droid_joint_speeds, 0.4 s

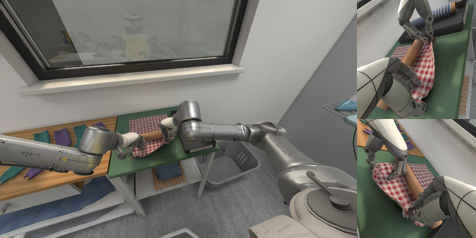R joints 49 47 -53 135 43 -82 50, 539 -76 49, 0 -1 -100, 81 58 0, 0, tips 17 43 135, 26 54 136, 5 52 136, -11 51 132. L joints 90 60 -113 135 25 -43 86, 519 78 16, 1 0 -100, -76 65 -1, 41, tips 14 -22 134, 25 -79 136, 7 -79 135, -11 -80 131. Torso joints 583. Base. Camera 137 -22 512, 74 -20 -64, -26 -97 0

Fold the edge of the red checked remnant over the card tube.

[0.00, 0.00, 0.00, 0.00, 0.00, 0.00, 0.00, 1.00, 0.000, 0.000, 0.000, 0.000, 0.000, 0.000, 0.000, 0.000, 0.000, 0.000, 0.000, 0.000, 0.01, -0.03, 0.01, -0.02, 0.02, 0.00, 0.00, 0.73, 0.002, -0.011, 0.000, 0.000, 0.017, 0.000, 0.000, 0.016, 0.000, 0.000, 0.016, 0.000, 0.000, 0.000, 0.000, 0.000]
